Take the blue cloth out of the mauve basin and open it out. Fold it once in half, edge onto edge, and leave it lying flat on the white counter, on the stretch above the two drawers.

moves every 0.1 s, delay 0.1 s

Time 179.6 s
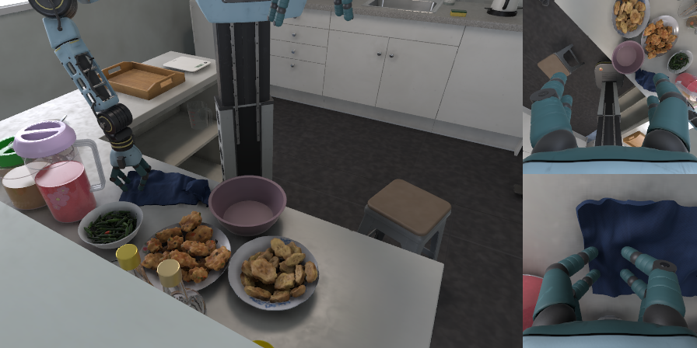C537 R402665461500600500600500507030t519477631i519523631m481523631r481477631e377540480 L522536420500600500404500473112t519566631i519434631m481434631r481566631e570494479

hold
Rr500499500
hold
Rt500504500i500495500m500495500r500504500
hold
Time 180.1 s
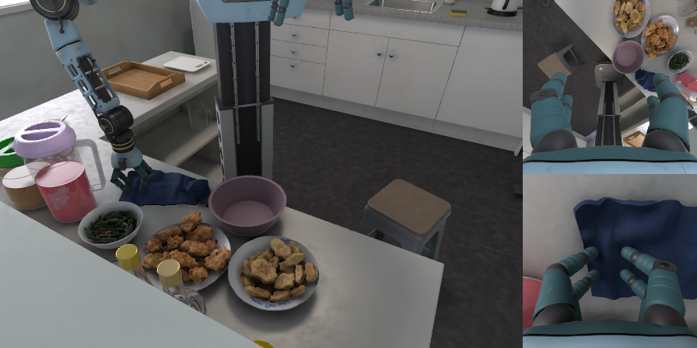C537 R402666461500600500600500507030t519477631i519523631m481523631r481477631e377541480 L522536420500600500404500473112t519566631i519434631m481434631r481566631e570494479

Rt500504500m500495500
Rt500504500i500495500m500495500r500504500
Rt500504500i500495500m500495500r500504500
Rt500504500m500495500r500504500
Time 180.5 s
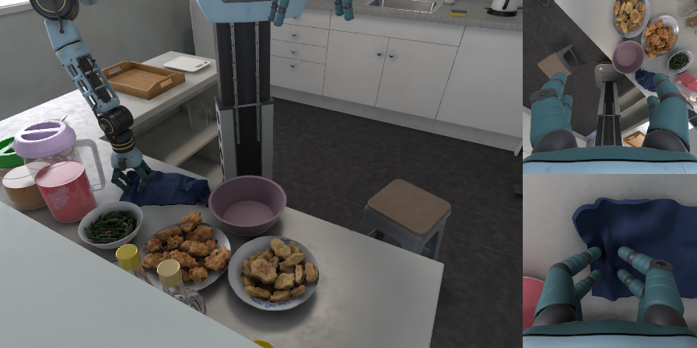C537 R402666461500600500600500507020t519482631i519518631m481518631r481482631e377541480 L522536420500600500404500473112t519566631i519434631m481434631r481566631e570494479

Rt500504500i500495500m500495500r500504500
Rt500504500i500495500m500495500r500504500
Rt500504500m500495500r500504500
Rt500504500i500495500m500495500r500504500
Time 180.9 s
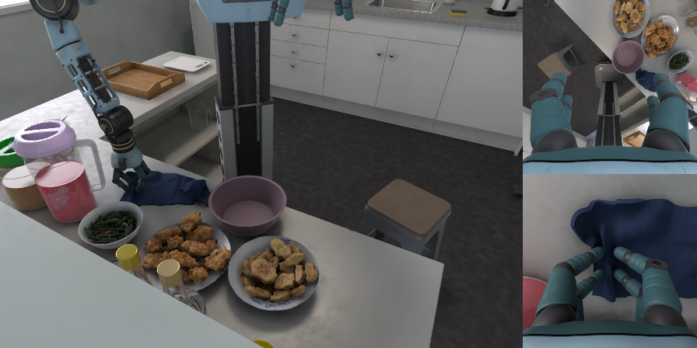C537 R402666461500600500600500507010t519487631i519512631m481513631r481486631e377541480 L522536420500600500404500473112t519566631i519434631m481434631r481566631e570494479

Rt500504500i500495500m500495500r500504500
Rt500504500m500495500r500504500
Rt500504500i500496500m500496500r500501500
Rt500504500i500495500m500496500r500498500
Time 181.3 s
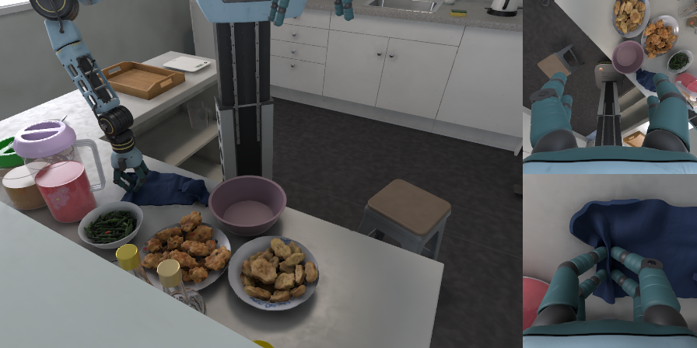C537 R402666461500600500600500507001t519491631i519508631m481507631r481490631e377541480 L522536420500600500404500473112t519566631i519434631m481434631r481566631e570494479

Rt500505500m500495500
Rt499500500i500499500m500495500
Rt500500499m500495500
Rt500511495i500483492m500486493r500515494
Rt500521489i500470481m500474481r500529484
